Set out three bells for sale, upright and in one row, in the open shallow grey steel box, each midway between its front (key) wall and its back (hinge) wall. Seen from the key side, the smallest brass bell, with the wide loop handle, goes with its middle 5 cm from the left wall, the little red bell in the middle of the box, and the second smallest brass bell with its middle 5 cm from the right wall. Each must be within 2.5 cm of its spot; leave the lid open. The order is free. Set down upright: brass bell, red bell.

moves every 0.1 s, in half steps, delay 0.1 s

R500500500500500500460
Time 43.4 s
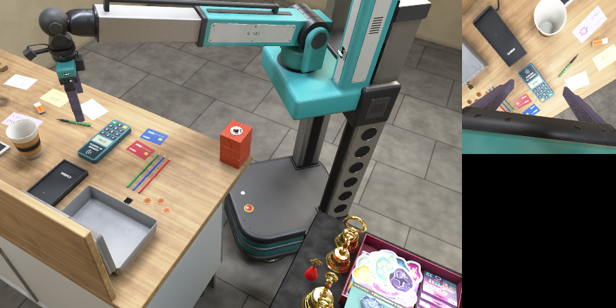C546 R388704492500600500473500596128e411639502

R510502492500500500460
R525506479500498500460
R548512462498494505500
R569518446497488511460
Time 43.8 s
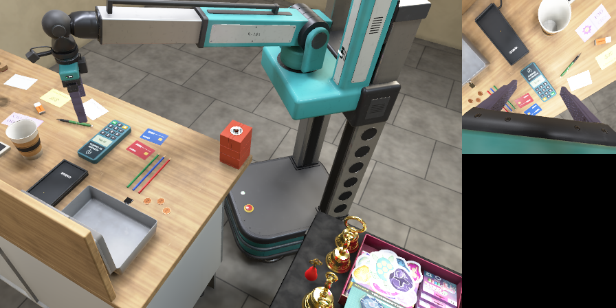C546 R394705488499600500471500596092e417640498

R580520438494480515460
R581520435493472516473
R577520437493468516500
R575518438491466516500
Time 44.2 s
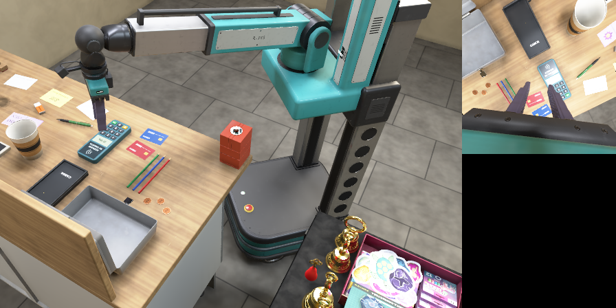C546 R410710475488599494454500589046e440645491

R575516441490466515500
R576516442489464513500
R577516441488464511500
R580514442486466512500
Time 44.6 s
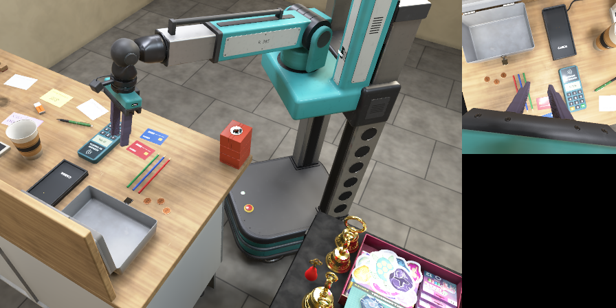C546 R427713462480596482433500574046e460650489

R583514443486466512500
R586514446489464509500
R589514446491462505500
R594514446494460501500
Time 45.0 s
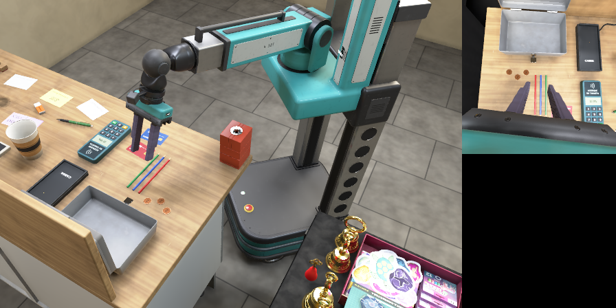C546 R445716450480593469416499554046e478655488

R599514448497460499500
R600512449500462500500
R602512453500462500500
R603510455499460498500
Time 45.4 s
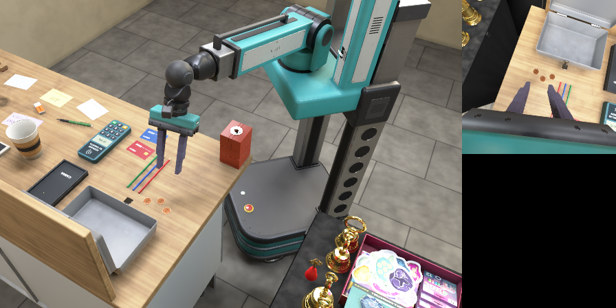C546 R466719439489593464404499527046e491657482

R605510458499460498500
R604510461499460498500
R605508463499460498500
R606506464501460497500
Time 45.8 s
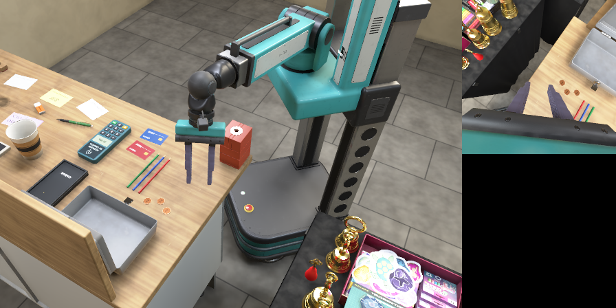C546 R488721430500593462400499498046e503659477

R608506468501462497500
R609506470500462500500
R611504473499460498500
R610502476499460498500
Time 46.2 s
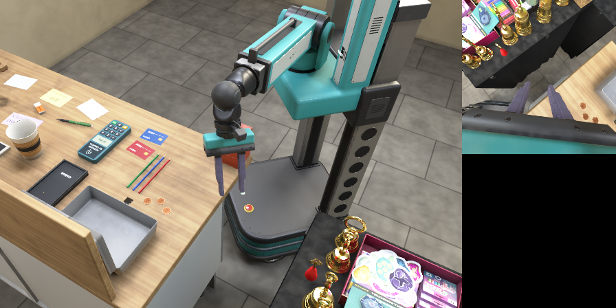C546 R512722424511593465405500470046e516660470

R609502479499460498500
R610500480499460498500
R609500483500462500500
R609500483500462500500
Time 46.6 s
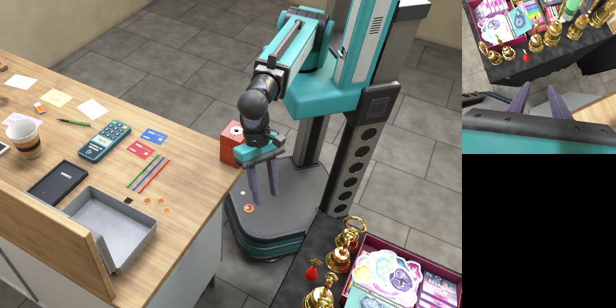C546 R535723419520593469417499444046e530660464

R609502483501460497500
R609504483501460497500
R609510483499462498500
R611518482499466498500
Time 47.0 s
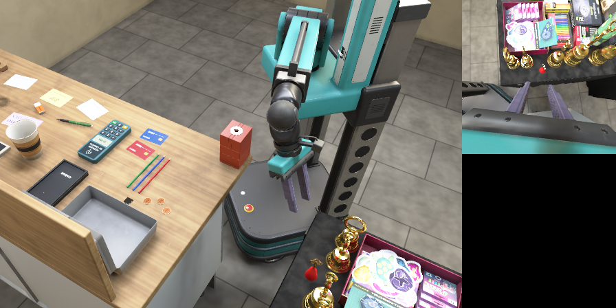C546 R559724416528593476437500422046e544661457

R605528479499472498500
R598540475499480498500
R577544478500488500500
R551542485
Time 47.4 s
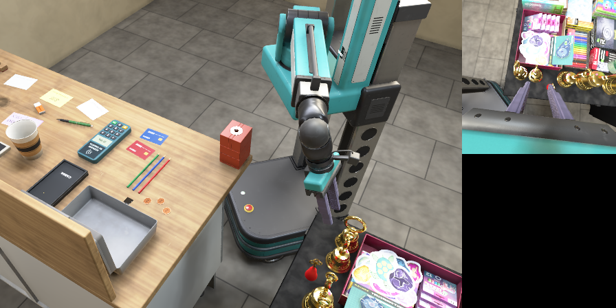C546 R579732411532593481450500413046e559668449

R526528490499498498500
hold
hold
hold
